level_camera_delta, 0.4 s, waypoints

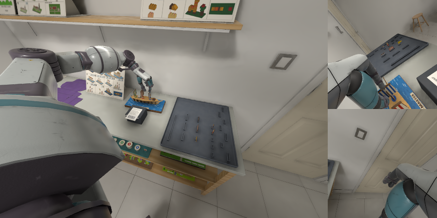R 557 144 94, 0 100 0, 74 0 68, 119, tips 21 -14 152, 30 130 154, 6 130 155. L -130 480 715, 11 99 -5, -93 12 35, 9, tips 21 -37 153, 23 -78 155, 8 -55 93. Base. Head 48 44. Camera 640, 0 69 72, 100 0 0

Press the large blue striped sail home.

R500500501 L500512501500501501501t500501500i500500500m500500500 B500500500
